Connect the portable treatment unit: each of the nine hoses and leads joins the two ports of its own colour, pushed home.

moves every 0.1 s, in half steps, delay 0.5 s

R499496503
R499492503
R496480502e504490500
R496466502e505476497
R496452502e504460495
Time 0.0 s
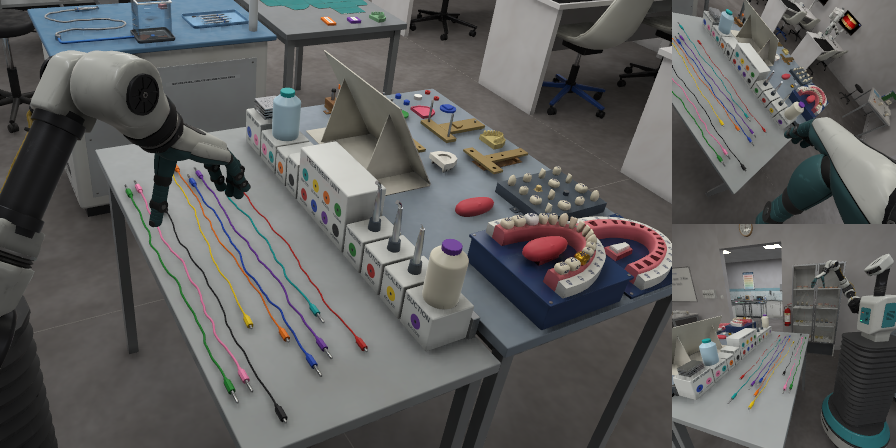C534 R471622443500600500563500577096t515488623i521606624m504606625r487607622l472604602e418631386

R497444504e494444497
R499438503e487432498
R499440503e492440498
R500450504e505456497
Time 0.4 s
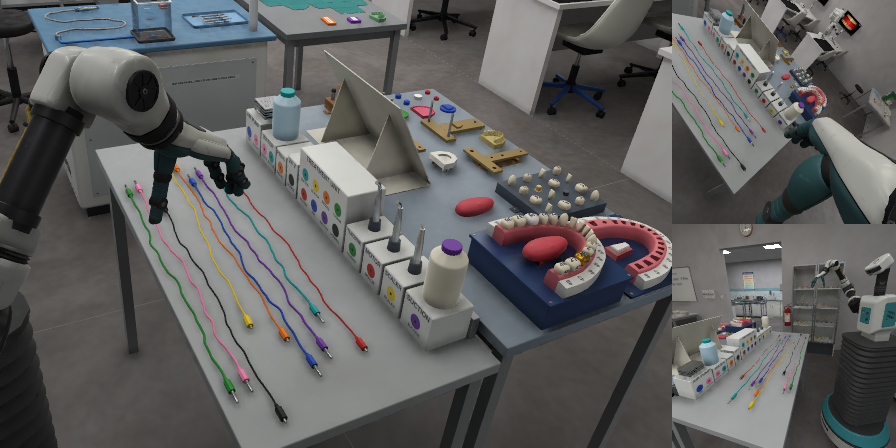C534 R471620443500600500563500577096t515488623i521606624m504606625r487607622l472604602e417629386

R501454506e507462496
R503456505e508462498
R501454506e505460497
R501454506e508462498
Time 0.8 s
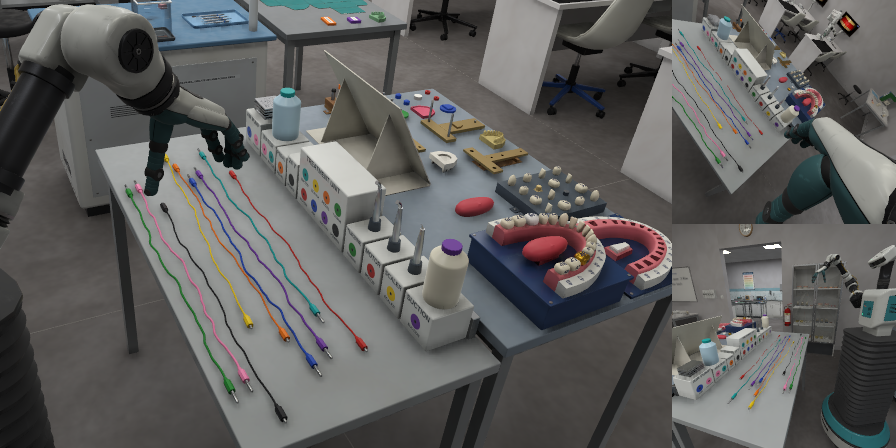C534 R470607443500600500563500577096t515488623i521606624m504606625r487607622l472604602e413613385

R498452505e506462499
R499456507e509464500
R501462506e517476498
R501476506e527498499
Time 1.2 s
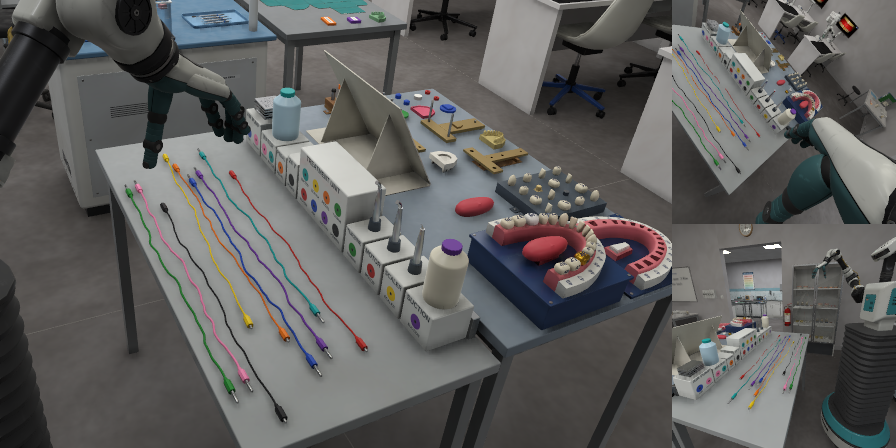C534 R471598443500600500563500577096t515488623i521606624m504606625r487607622l472604602e413603384

hold
hold
hold
hold
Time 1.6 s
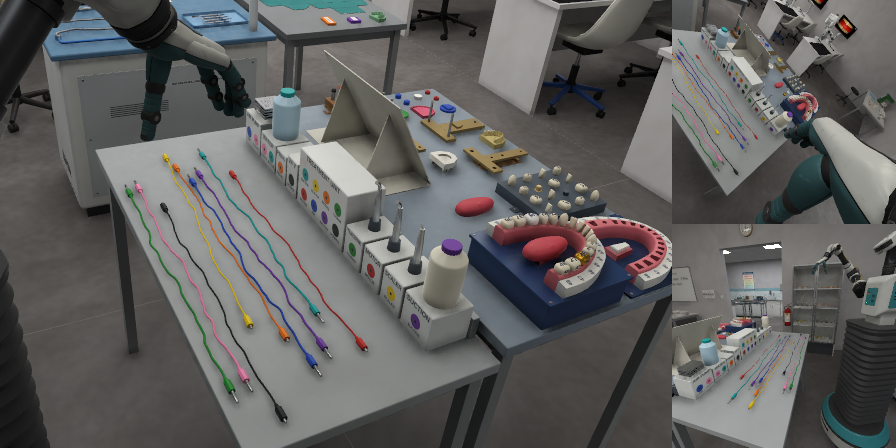C534 R471590443500600500563500577096t515488623i521606624m504606625r487607622l472604602e413595384

hold
hold
Rm500497500
Ri498500500m500480498r500487501l500497502
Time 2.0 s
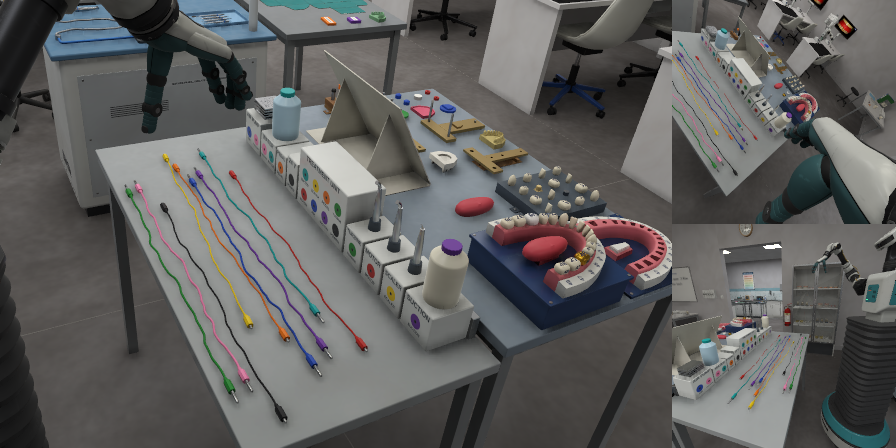C534 R471589443500600500563500577096t515488623i521606624m504606625r487607622l472604602e416595383

Ri496500500m501453483r500460494l502476507
Ri495500500m502445459r502439468l506444494
Rm502461454r503450451l507440465
Ri498500500m501485468r502476457l504463454
Rr501495479l501491465
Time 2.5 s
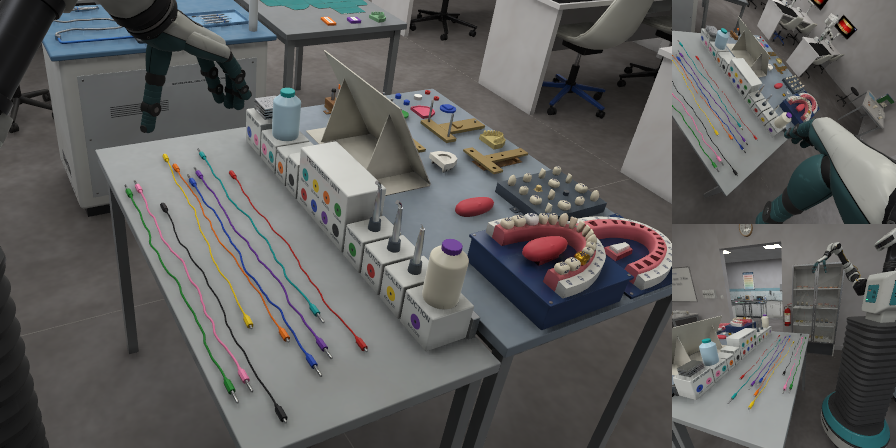C534 R471588443500600500563500577096t515488623i521606624m504606625r487607622l472604602e415594383

Rm500500496
Rr500500495l501501495
R502496504r500501495
R506500506r500500498
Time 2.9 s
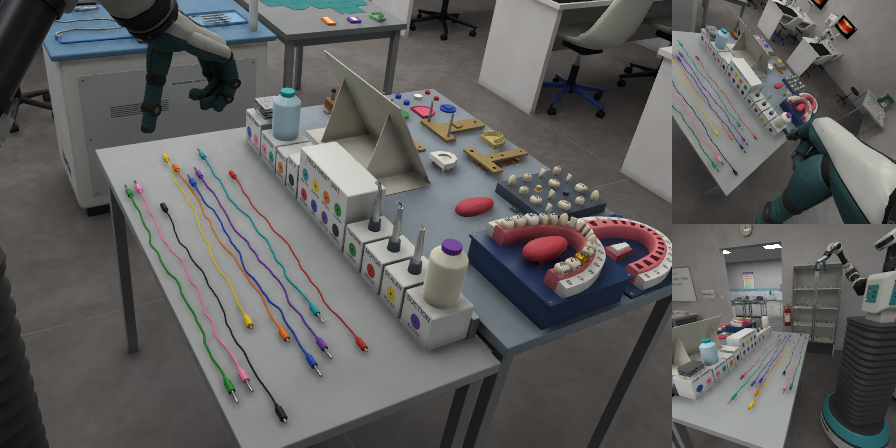C534 R471588443500600500563500577073t515488623i516605624m506546588r489544592l477548596e415594383

R512504509498502501500r500500498
R521510514499504503500r500500499
R531516515499506503500
R539524517499508503500
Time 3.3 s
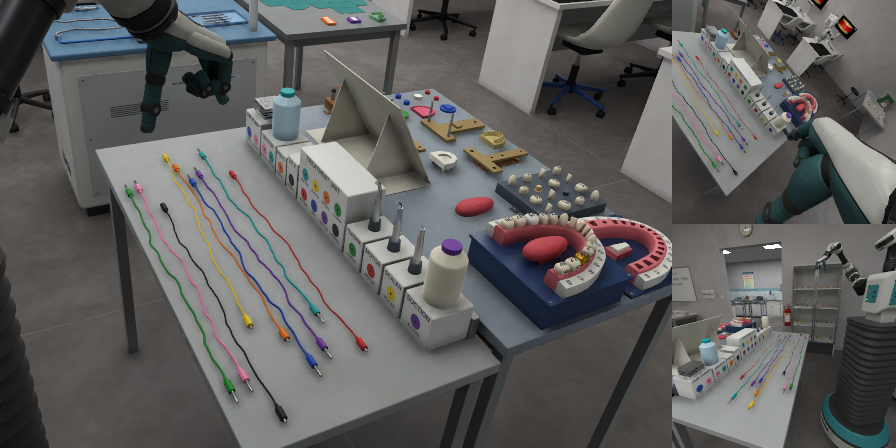C534 R471588443500600500563500577072t515488623i515605624m506544574r490540569l479539560e415594383

R545532521499508503500
R552540524497510504500
R556550528498512505500
R560558531498514505500
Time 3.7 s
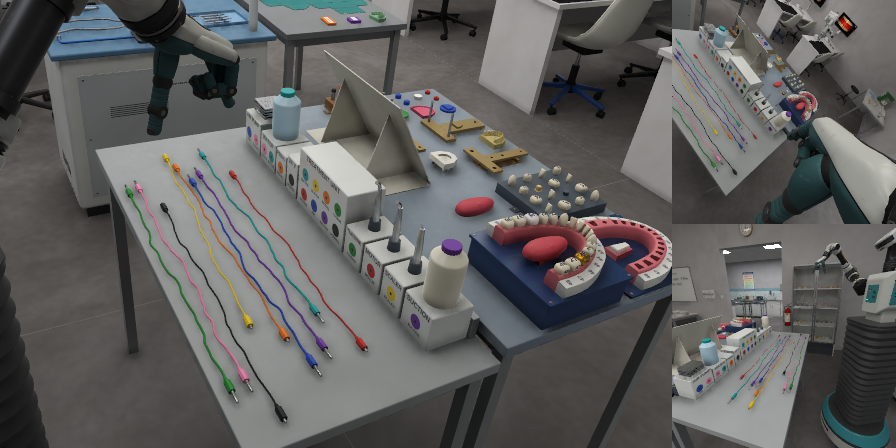C534 R474590445499600500565501576072t515488623i515605624m506544574r490540566l479539560e418595385

R564568534497514506500
R567578534497516506500
R565588535497518506500
R564600538497520506500
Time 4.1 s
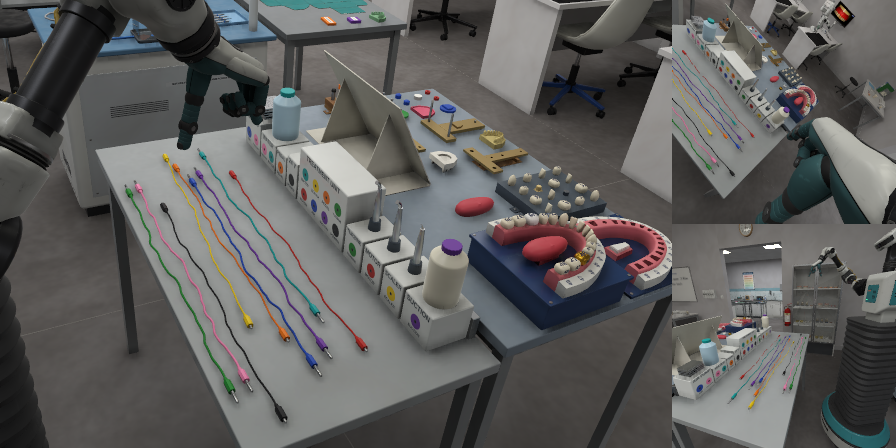C534 R484598448496600499570504572072t515488623i515606624m506544574r490540566l479539560e427602389

R561612537495522507500
R556622536493522508500e532578537
R548632533492522507500e526586540
R538642532492524507500e518596542
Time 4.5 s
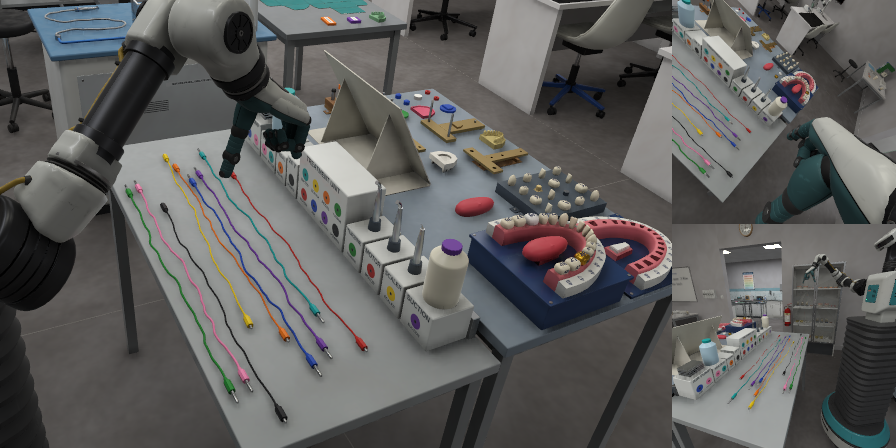C534 R497614454490600499577508564072t515488623i515606624m506544574r490540566l479539560e438613396

R529648528491524505500e510600540
R521650523490524503500e500604541
R514642517487520498500e491602541
R509630513485516494500
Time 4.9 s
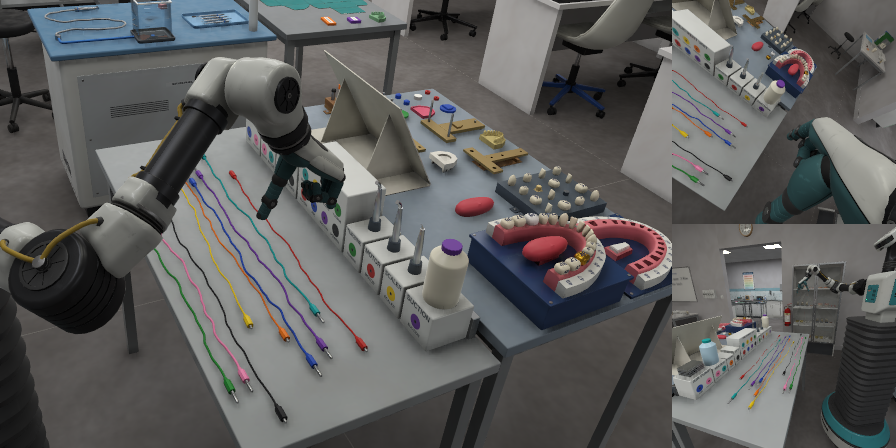C534 R508635460485599497584515552072t515488623i515606624m506544574r490540566l479539560e444625402

R506612511484512488500
R500598509483508486500
R493592508481506485500
R489584508481506485500
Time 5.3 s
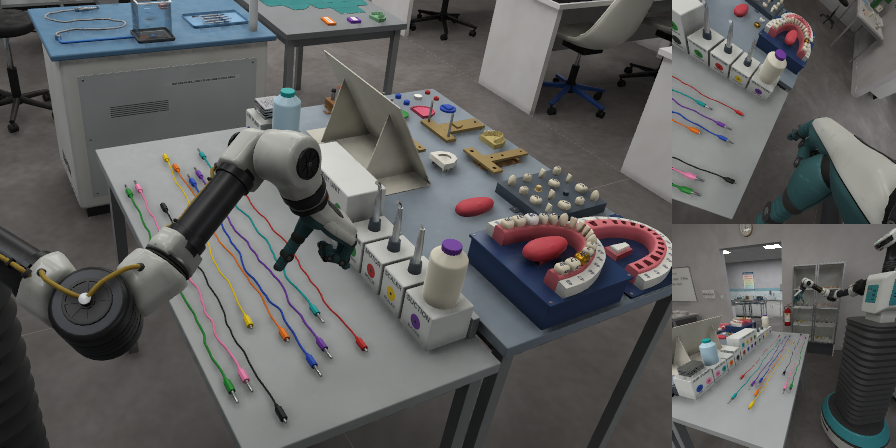C534 R515666466479598495591521536072t515488623i515606624m506544574r490540566l479539560e446646411

R483578507481504485500
R481568503481502485500
R480558502478500485500
R479550500475496484500
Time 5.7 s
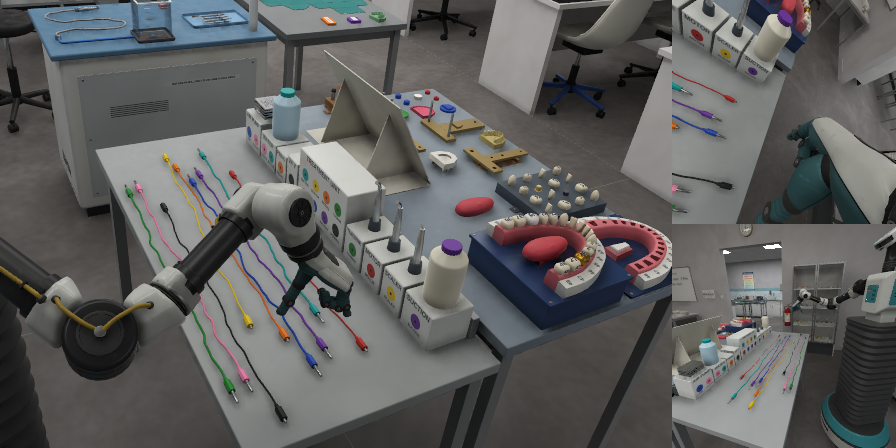C534 R517691468484598486595519525072t515488623i515606624m506544574r490540566l479539560e442665419

R479540500475494484500
R480530497475492484500
R482522496474490485500
R484516495474490487500
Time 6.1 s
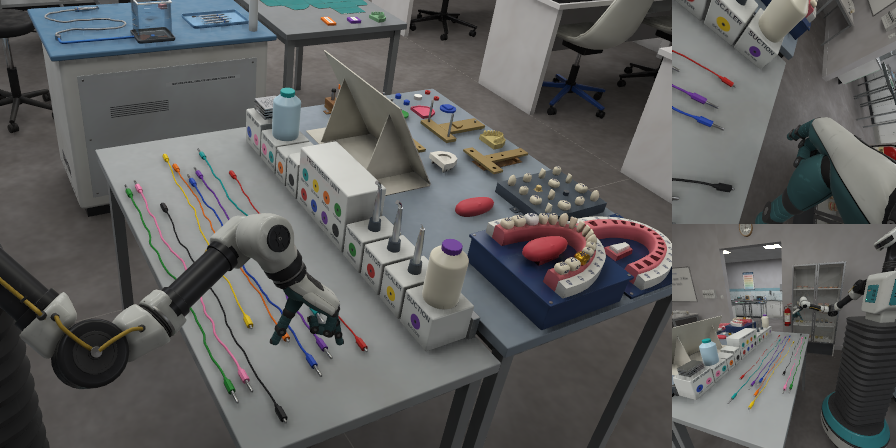C534 R514710468495596472597511520072t515488623i515606624m506544574r490540566l479539560e432683429

R483512498475490488500
R484508500478490489500
R484506500480492493500
R487504500483494493500
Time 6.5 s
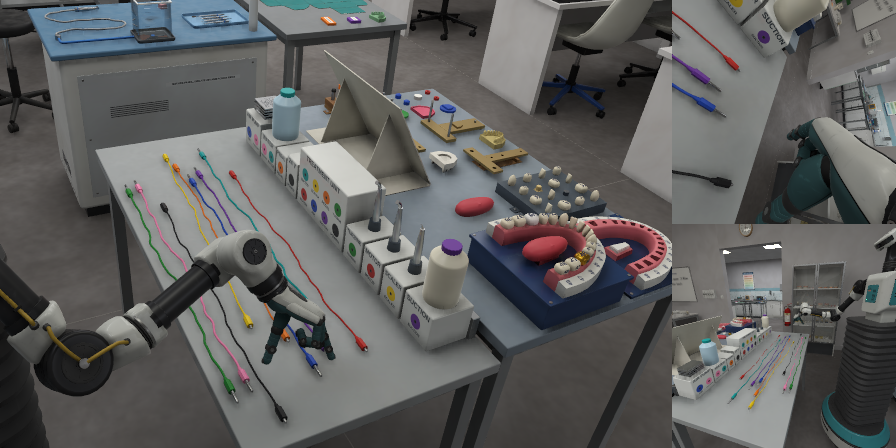C534 R511718467507589455597504523072t515488623i515606624m506544574r490540566l479539560e423692433

R487502500485494494500
R489500501488494495500
R491498500491496496500
R494498501494498497500
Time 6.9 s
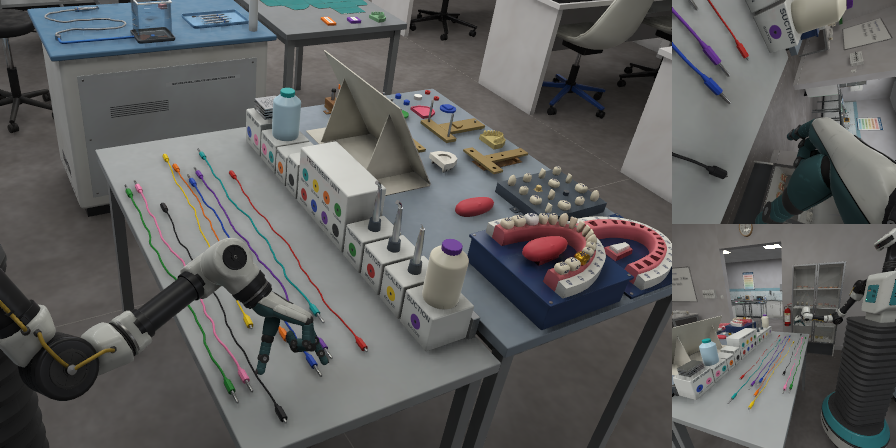C534 R509721466517580443596501529072t515488623i515606624m506544574r490540566l479539560e418695435

R494498501
hold
hold
hold
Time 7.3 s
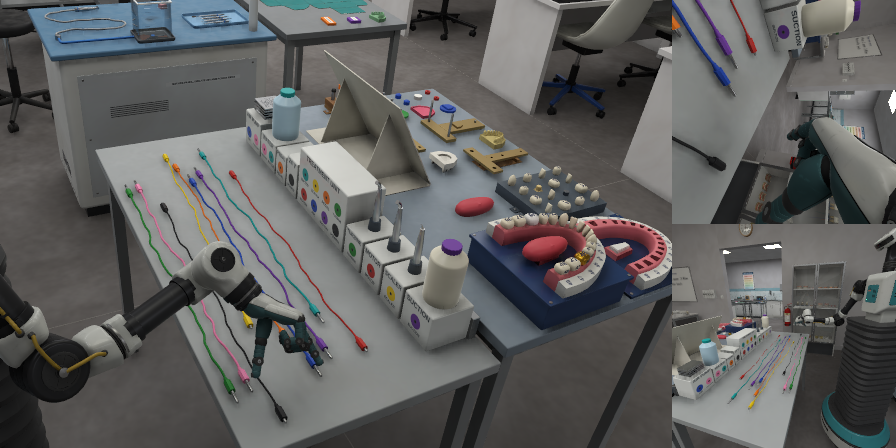C534 R507721466523573435594500534072t515488623i515606624m506544574r490540566l479539560e414698437

hold
hold
R498494501
R496494502
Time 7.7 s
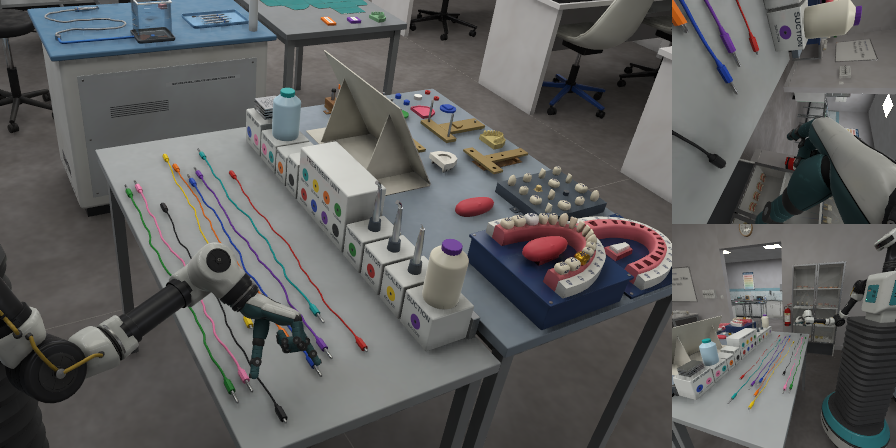C534 R506722466524571434594500534072t515488623i515606624m506544574r490540566l479539560e413699437

R496494502
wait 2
R498516501t500502501i500498501
R498536501497500499500t500512501i500489501
R498552501i500488501
R500554500t500513501i500487500
R497550499i500488500
